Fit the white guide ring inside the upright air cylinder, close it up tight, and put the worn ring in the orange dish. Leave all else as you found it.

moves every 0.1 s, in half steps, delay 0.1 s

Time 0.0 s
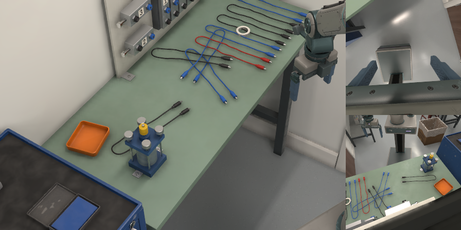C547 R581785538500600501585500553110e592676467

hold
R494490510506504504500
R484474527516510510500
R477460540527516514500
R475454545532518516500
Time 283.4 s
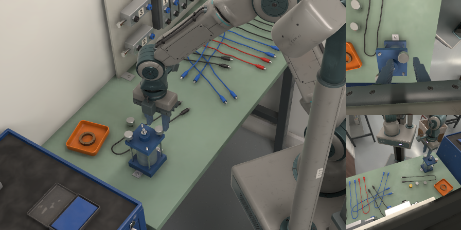C547 R474790515499600500593501464039e546681508

R473472495500384500500
R471480494500380500500
R469486495500380500500e488520541
R466492494500380500500
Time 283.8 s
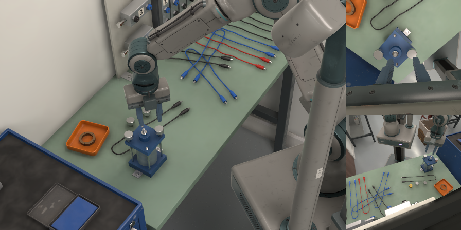C547 R468785514500600500590500544039e545684514

R464496495498380501500
R466502494498380501500
R466506494500382500500
R468512493500382500500e473542546
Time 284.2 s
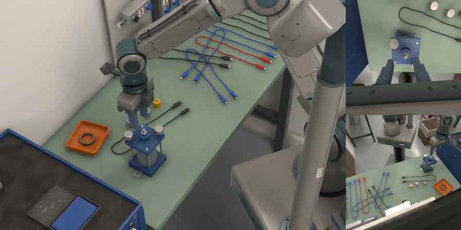C547 R461785513500600500527500596039e541690522

R468518493500380500500e472548549
R473526495500384500500e473550546
R477532498500388500500
R485540496498414501500
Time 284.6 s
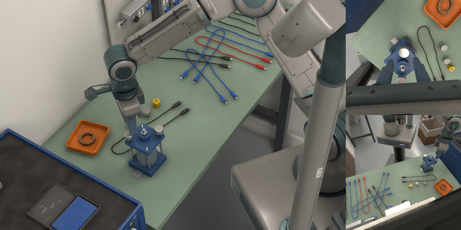C547 R456790512500600500449500586039e535700531

R492548497498456501500
R497540499501488502500
R499520498
hold
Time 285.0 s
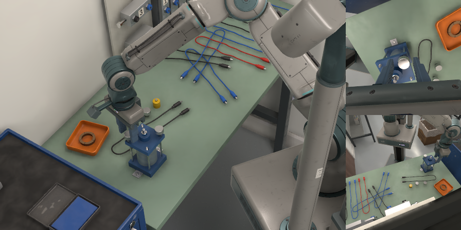C547 R454797511500600500433499574039e532704534

R503500501
hold
hold
hold
R500500500499546498461
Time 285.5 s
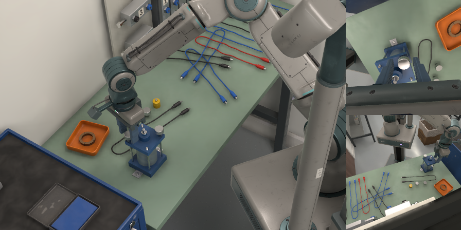C547 R455797511500600500433499574039e532704534

R500500500499592498500e496482473
R499498498500618500500
R501498497500620500500
R499498498502620499500e495476462
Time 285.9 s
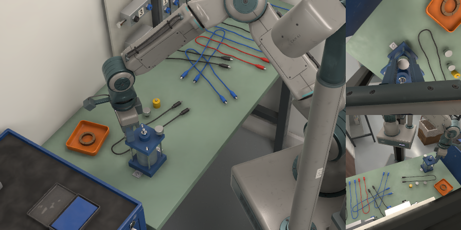C547 R454798512500600500487500599023e532700527

R500498500502614499500
R500500500500482500500
hold
hold
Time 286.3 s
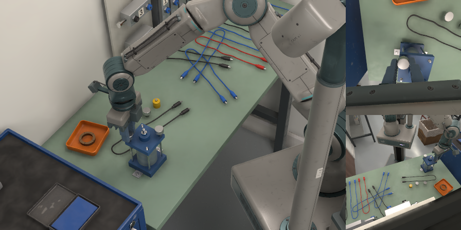C547 R455798512500600500516500599023e531699526

hold
hold
R500500500500540500500
R500498500500586500500
